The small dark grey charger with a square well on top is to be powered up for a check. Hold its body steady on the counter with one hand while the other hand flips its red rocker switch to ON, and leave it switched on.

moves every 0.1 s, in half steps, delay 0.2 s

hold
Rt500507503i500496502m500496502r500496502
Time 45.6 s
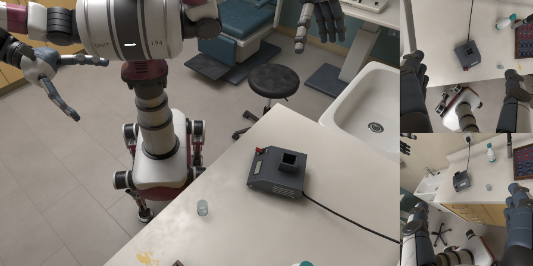C548 R431605381588541476460538417126t500425645i523574647m500574647r477574647e312576437 L568590401514588455425480437126t500576645i523426647m500426647r477426647e486531454

Rt500532510i500481507m500481507r500481507
Rt500566508i500458510m500458510r500458510
Rt500591493i500447507m500447507r500447507
Rt500590475i500453502m500453502r500453502
hold
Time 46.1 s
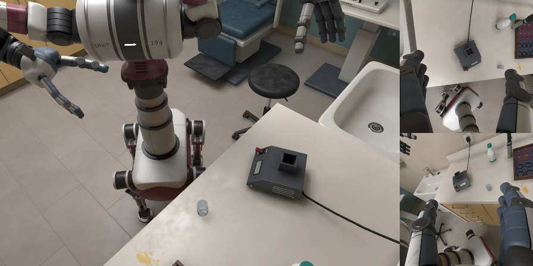C548 R431605381588541476460538417066t500464656i523547655m500547655r477547655e312576437 L568590402514588455425480437126t500576645i523426647m500426647r477426647e486531454

Rt500528484i500492499m500492499r500492499
Rt500512493i500499499m500486498r500499499
Rt500506495i500495492m500476490r500495492
Rt500492499i500491475m500476474r500491475
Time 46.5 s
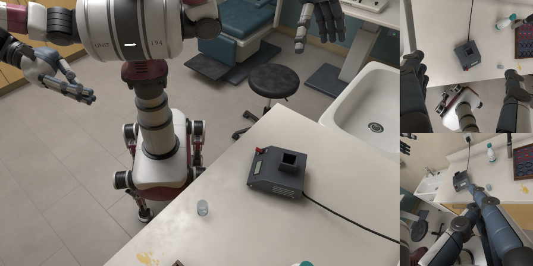C548 R431605381588541476460538417000t500520644i523513656m500530658r477513656e312576437 L568590402514588455425480437126t500576645i523426647m500426647r477426647e486531454

Rt500483500i500498459m500482457r500498459
Rt500481500i500506465m500486460r500506465
Rt500482503i500510479m500485465r500510479
Rt500491501m500497484
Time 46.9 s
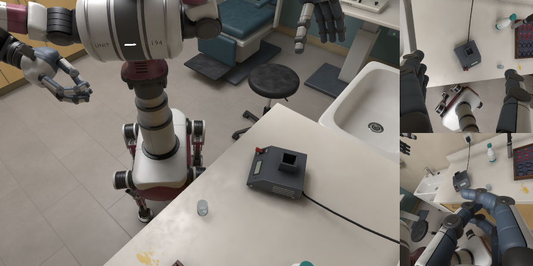C548 R431605381588541476460538417000t500511642i523502623m500523636r477502623e312576437 L568590402514588455425480437126t500576645i523426647m500426647r477426647e486531454

Ri500503497m500501494r500503497
Rt500499499i500501498r500501498 Lt500499500i500501500m500501500r500501500
R510506503m500500499 L499506497498504499500t500491500i500509500m500509500r500509500
R525516504497498501500t500500501m500499500 L500516496497508496500t500488500i500512500m500512500r500512500e503500499
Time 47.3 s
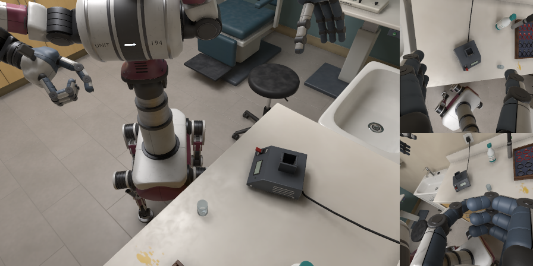C548 R431605381588541476460538417000t500500644i523510609m500513609r477510609e312576437 L568590402514588455425480437126t500576645i523426647m500426647r477426647e486531454

R550530508493494501500m500499500 L501532489495516493500t500489500i500511500m500511500r500511500e506500497
R573542511491492500500 L500548482490526488500t500492500i500511500m500511500r500511500e513498497
R585552515490492502500t500501501m500499499 L499558479489530487500t500493500i500504500m500504500r500504500e522496500
R587556515490492502500 L500560482489530487500t500494500i500504500m500504500r500504500e530496499
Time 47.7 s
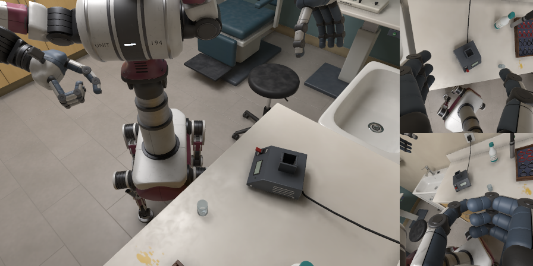C548 R438610383589541478462536415000t500499645i523511608m500512609r477511608e319572429 L568595400513586451419481445107t500564645i523439647m500439647r477439647e487530453

R587558515490492502500t500501500 L499558484489530487500t500499500i500501500m500501500r500501500e538494500
R585560515488492501500 L498558481489532487500t500491501i500508500m500508500r500508500e546494499
R583560514489492499500 L500560482489532487500t500498499i500502500m500502500r500502500e549498492
R583562514491492500500 L499560484489532487500t500498500i500501500m500501500r500501500e549504478
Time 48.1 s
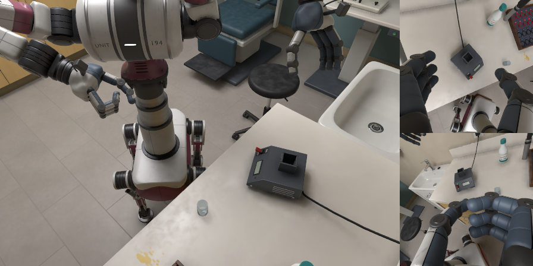C548 R457622386589540480467529410000t500500645i523511608m500511608r477511608e339563415 L568608395508580441407486467097t500559646i523444647m500444647r477444647e495529453

R581562513490492502500 L499558484488532485500t500488500i500506500m500506500r500506500e550508465
R580564514488492501500 L499560484488530485500t500500499i500499500m500499500r500499500e551516454
R580564514488492501500 L501560485489530487500t500502499e550522447
R579566512490492502500 L502560483489532487500e552530439
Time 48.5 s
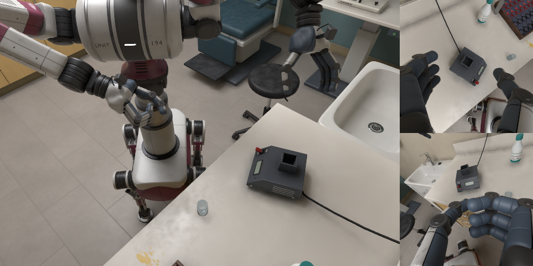C548 R475635389590539483473521406000t500500645i523511608m500511608r477511608e363563402 L568621391501574433401494491084t500551646i523449647m500449647r477449647e506531446

R578566511490492502500 L500560482489532487500e553536437
R577568513490492502500 L499560484489532487500e561534452
R576568514488492501500 L501560485487532486500e574532471
R576568514488492501500 L503560486487530486500
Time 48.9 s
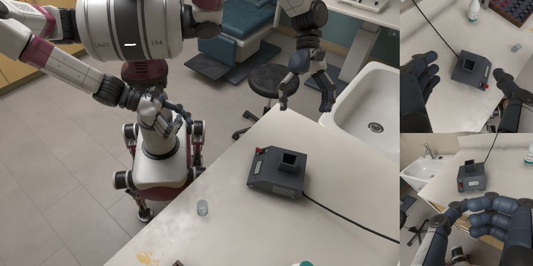C548 R494652392591539486480513403000t500500645i523511608m500511608r477511608e387571395 L567635387490568427402504517091t500555645i523446647m500446647r477446647e518538434

R575570512490492502500 L500560487489530486500
R573572511490494502500 L498558486489532486500
R566564512490494502500e567568496 L498554486490528488500
R555554511493494501500 L501546489491524491500
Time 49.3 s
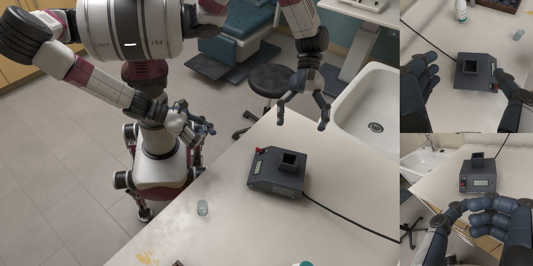C548 R509665394591539489485506401000t500500645i523511608m500511608r477511608e407583393 L567647384481564425408515536092t500555645i523446647m500446647r477446647e534546430

R537540506496496500500e519560490 L500532491493518492500e532530485
R523528503496498500500e505544491 L500522496496510495500
R512514502e505528496 L499512497499506497500
hold
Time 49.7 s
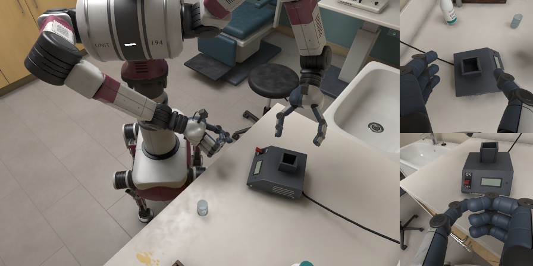C548 R520675396592539490489501401000t500500645i523511608m500511608r477511608e412596391 L567655382473561425416524549092t500555645i523446647m500446647r477446647e542553427

hold
hold
hold
hold
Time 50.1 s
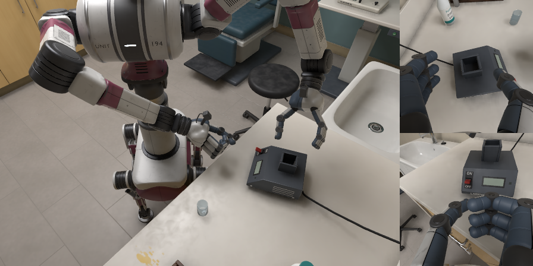C548 R521676396592539490489500401000t500500645i523511608m500511608r477511608e413597391 L567656382473561425417524550092t500555645i523446647m500446647r477446647e542553426

Re495506497
Re473526486
Re457552478
Re453562478
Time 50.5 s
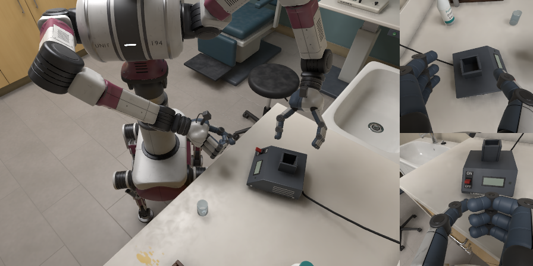C548 R521677396592539490489500401000t500500645i523511608m500511608r477511608e411600390 L567656382472561425417524550092t500555645i523446647m500446647r477446647e542553426

R501500498e455562483
Re461562489
Re463560492
Re466558496
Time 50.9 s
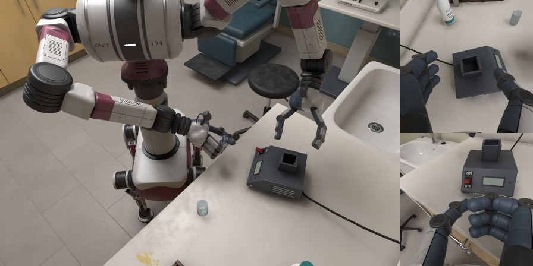C548 R521677396592539490489500401000t500500645i523511608m500511608r477511608e401613386 L567656382472561425417524550092t500555645i523446647m500446647r477446647e542553426

Re471556499
Re474556502
R503502499e482550504 L497506496t500491500i500506500m500506500r500506500
R507506499e497530505 L494518486t500487500i500511500m500511500r500511500
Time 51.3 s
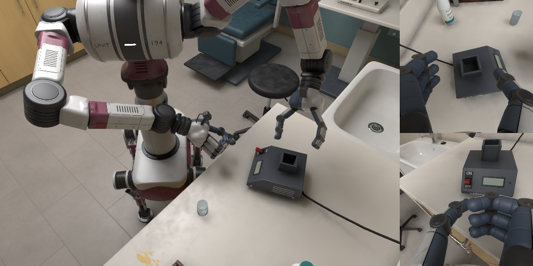C548 R521677396592539490489500401000t500500645i523511608m500511608r477511608e395624386 L567656382472561425417524550092t500555645i523446647m500446647r477446647e542553426

R517512498e511518506 L491532478i500511500m500511500r500511500
R529518497e523518507 L490546472498500499500i500511500m500511500r500511500
R532522499e531518509 L488552471t500496500i500512500m500512500r500512500
R533522497499500502500e533516510 L490550477t500496500i500512500m500512500r500512500
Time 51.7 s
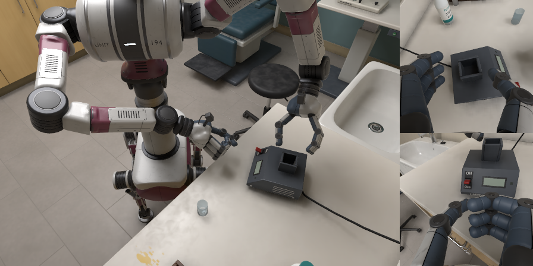C548 R524679396592539490489500401000t500500645i523511608m500511608r477511608e397630387 L565663378472560425417525550069t500544645i523458647m500458647r477458647e544557423

R535522498 L492542485500498500500t500494500i500505500m500505500r500505500
R535520498 L497532492t500489500i500506500m500506500r500506500
R530518498 L499522497t500498499i500502499m500502499r500502499
R526514498 L498516499t500493499i500506499m500506499r500506499
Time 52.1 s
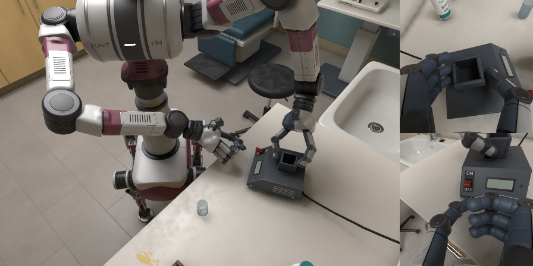C548 R533684395591540490490500401000t500500645i523511608m500511608r477511608e405633390 L564673374473560425417525550051t500537645i523468647m500469647r477468647e548564419

R521512498 L500514500t500488497i500509498m500508498r500508498
R519510498 Lt500484496i500512498m500510498r500510498
R515508497 Lt500485497m500510498r500507499
R513506497500498500500 Lt500484497i500513498m500512498r500508499
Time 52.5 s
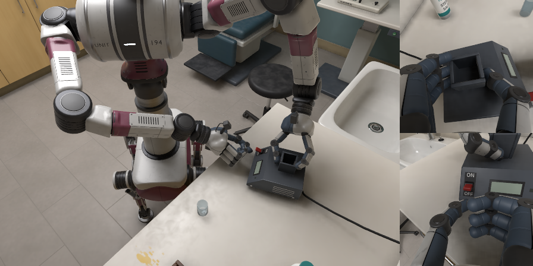C548 R537687395591539490489500401000t500500645i523511608m500511608r477511608e410636392 L563673373473559424417526549046t500535644i523469646m500470646r477474646e549566419

Li500513498r500507499
hold
hold
hold
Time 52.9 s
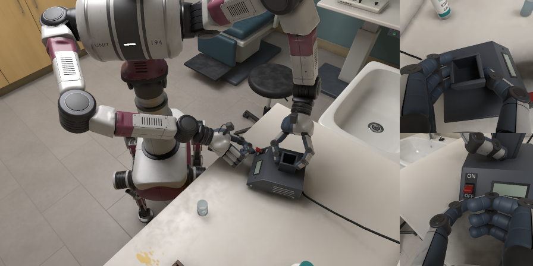C548 R538687395592539491490500400000t500500645i523511608m500511608r477511608e411636393 L563673373474559424417526549046t500535644i523470646m500471647r477474646e549566419

hold
R504502497
Lt500485497m500511498r500506499
hold
R501500498
hold
Lt500486497i500512498r500505499
hold
Re496512503
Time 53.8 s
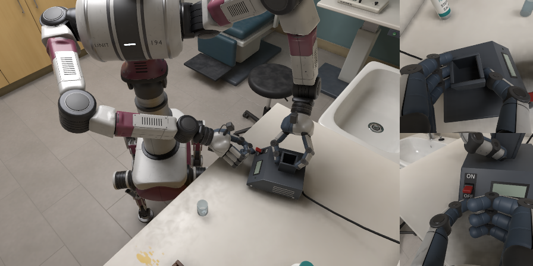C548 R538687394592539491490500400000t500500645i523511608m500511608r477511608e411636393 L563673373474559424417526549046t500535644i523470646m500471647r477474646e549566419

hold
R506498497500502500500e500514504
R512496495e504512505
R516492495e510500503
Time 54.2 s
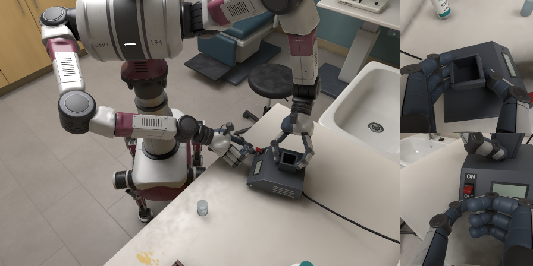C548 R539687394591539491490500401000t500500645i523511608m500511608r477511608e411638393 L563673373474559424417526549046t500535644i523470646m500471647r477474646e549566419

R517488493e512490502
R514488494e511490501
R512490495
R510490494
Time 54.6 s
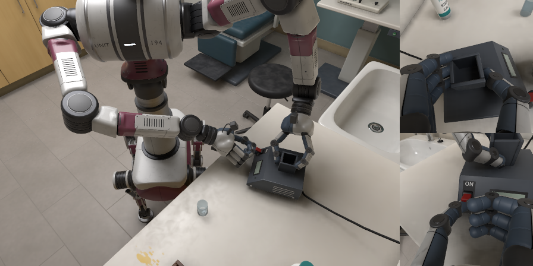C548 R541685393591540491490500401000t500500645i523511608m500511608r477511608e413637394 L563673374474559424417526549046t500534644i523470646m500471647r477475646e549566419

R508492493 L500512500
Lt500488498m500512497r500503500
R505496494t500504499
Lt500490499i500512498
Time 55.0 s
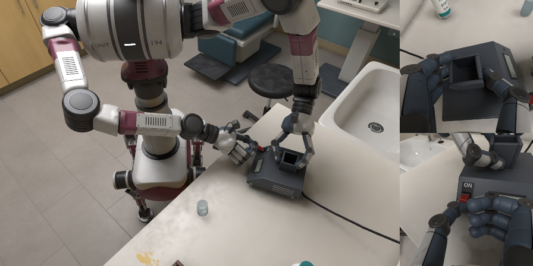C548 R542684394591540491490500401000t500497646i523511608m500511608r477511608e414636394 L564673374473559424417526549046t500533644i523469646m500469647r477475646e549566419

Rt500505498 Lt500491499
Rt500506498 Li500511499r500503500
Lt500492499i500510499r500502500
Rt500507497e496514503 Lm500512497
R505496491 Lt500493499
Re495518504 Lt500489498i500511498m500511498r500505499
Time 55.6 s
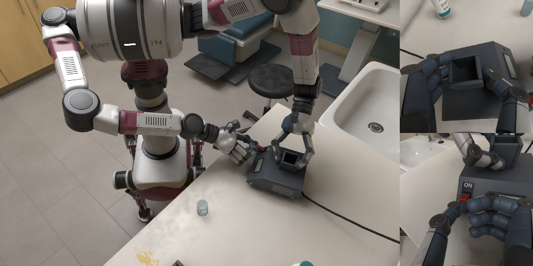C548 R542684394591540491490500401000t500498646i523511608m500511608r477511608e413637394 L564673374473559424417526549046t500533644i523469647m500469647r477475646e549566419

R505496494t500507497 L496516498501500498500t500484496i500514497m500513497r500507498
R505496496 L498518499500500496500m500514497r500508498
R505496498t500507497 L498520499501500494500t500483496i500516497m500515497r500509498
R508496497 L498520499501500494500
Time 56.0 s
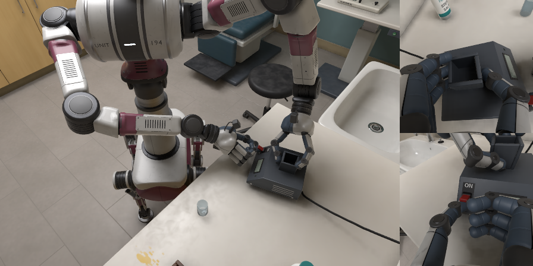C548 R542684394591540491490500401000t500499646i523511608m500511608r477511608e413640395 L563673374474558423417528549045t500532643i523469647m500469647r477475646e549566419

R508494497t500506496
R509490496
R509490496
Rt500505497e500510504
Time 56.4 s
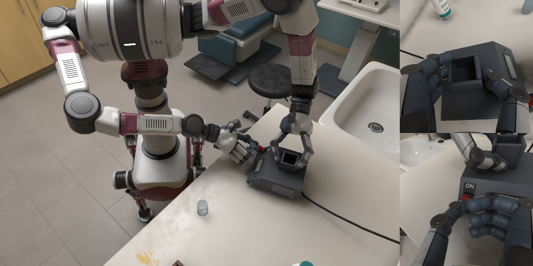C548 R543684394591540491490500401000t500501645i523511608m500511608r477511608e414640395 L563674374475558423418529549045t500531643i523469647m500468648r477475646e549566419

R507490495
Lt500486498i500514498r500509498
hold
R505492494
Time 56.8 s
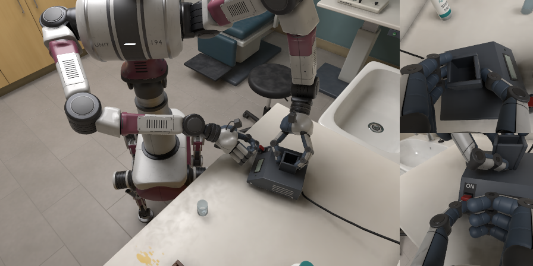C548 R544684395591540491490500401000t500501645i523511608m500511608r477511608e414641395 L563673374475558423418529549045t500530643i523469647m500468648r477474646e549566419

hold
Re498512504
Rt500504498 Lt500488498m500515497r500508498
Re496522507
R508490493 Li500514498
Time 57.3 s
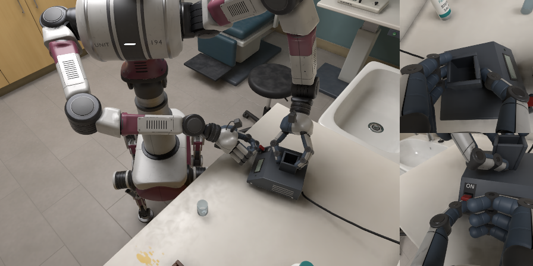C548 R544684395591540491490500401000t500500645i523511608m500511608r477511608e413643396 L563673374475558423418529549045t500530643i523469647m500467648r477474646e549566419

R508488493
R509486491
L499520497
R508490493
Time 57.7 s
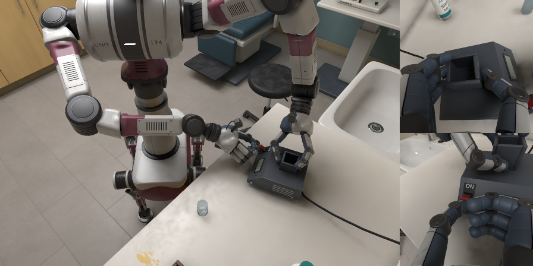C548 R544683394591541491490500401000t500499645i523511608m500511608r477511608e413644396 L563673374475558423418529549045t500529643i523468647m500467648r477473646e549566419

hold
Rt500506497
hold
Rt500507497
R508490493e500512504 L499524497502498496500
R509490491 L498526499501498494500
hold
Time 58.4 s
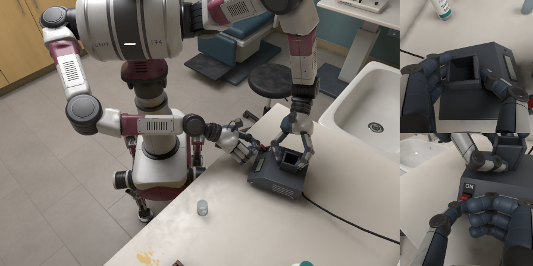C548 R544683394591541491490500401000t500499646i523511608m500511608r477511608e413645397 L563673374475558423418530549045t500529643i523468647m500466648r477473646e549566419

hold
Rt500506497e501516507
hold
Re501524512
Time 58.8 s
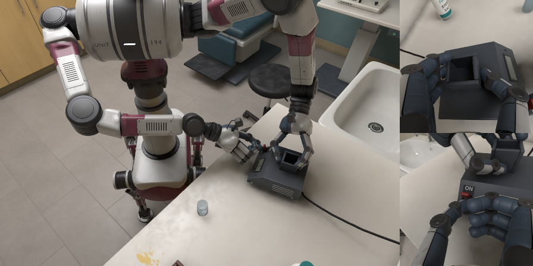C548 R544683394591540491490500401000t500500645i523511608m500511608r477511608e413646397 L563674374476558422418531548045t500529643i523468647m500466648r477473647e549566419

R510494489
R512494490
Rt500506497
hold
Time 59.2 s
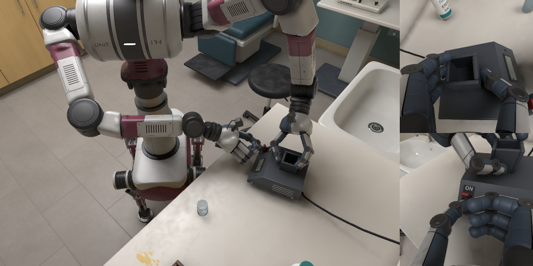C548 R544682394591540491490500401000t500500645i523511608m500511608r477511608e413649399 L563674374476558422418531548045t500529643i523468647m500466648r477473647e549566419

hold
R499496497 L499512497501500498500t500494499i500510498m500512497r500507498
R489498503 L499500497500500500500t500498500i500503500m500503500r500502500
R484494505 L500490500t500501500i500499500m500499500r500499500
